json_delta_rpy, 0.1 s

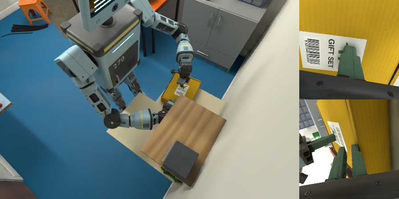R 427 73 849, -10 89 -45, 4 -45 -89, 11. L 396 224 841, 1 -1 -100, -5 100 -1, 0. Base. Camera 639 -453 1936, -30 35 -89, 80 59 -3

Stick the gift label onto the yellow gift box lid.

{"right": {"grip": 0.11}, "left": {"position": {"x": 0.3, "y": -7.3, "z": 0.0}}}
